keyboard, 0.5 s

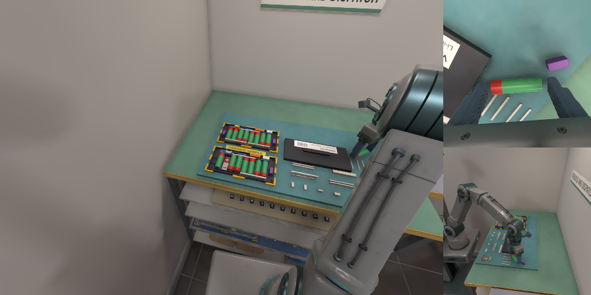R 503 481 452, 0 100 -1, 91 0 40, 75. Base. Camera 515, 0 72 70, 100 0 0

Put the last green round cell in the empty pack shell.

> f1 x20
